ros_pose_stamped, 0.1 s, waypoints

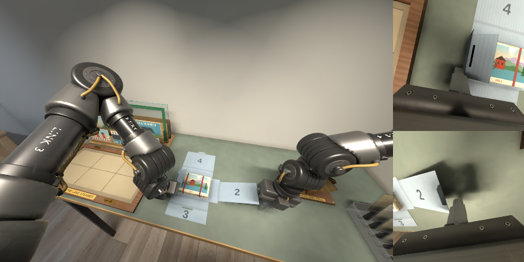R 379 -215 32, 2 19 -98, -11 -98 -19, 0. L 414 150 17, 41 -5 -91, -12 -99 0, 0. Base. Camera 135 8 549, 79 8 -61, 11 -99 0
right_pose: {position: {x: 0.3791, y: -0.2152, z: 0.0325}, orientation: {x: -0.994, y: 0.054, z: -0.004, w: 0.097}}
right_gripper: {position: 0.0000}
left_pose: {position: {x: 0.4140, y: 0.1499, z: 0.0168}, orientation: {x: 0.976, y: -0.059, z: 0.209, w: 0.013}}
left_gripper: {position: 0.0000}
base: {forward: 0.0000, left: 0.0000, turn_left: 0.000}

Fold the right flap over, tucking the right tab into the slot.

right_pose: {position: {x: 0.3857, y: -0.1855, z: 0.0712}, orientation: {x: -0.993, y: 0.054, z: -0.005, w: 0.101}}
right_gripper: {position: 0.0003}
left_pose: {position: {x: 0.4144, y: 0.1503, z: 0.0133}, orientation: {x: 0.976, y: -0.059, z: 0.207, w: 0.012}}
base: {forward: 0.0001, left: 0.0000, turn_left: 0.000}
